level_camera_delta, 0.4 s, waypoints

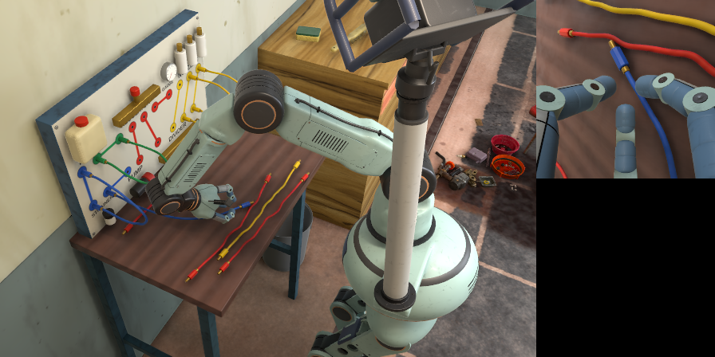R -103 1064 988, 55 67 50, -50 74 -45, 20, tips 0 -18 146, 16 9 147, -16 9 146. Base. Camera 1948, 0 70 72, 100 -1 0

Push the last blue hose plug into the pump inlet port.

R518514519t500500500i500500500m500499500 B500500500
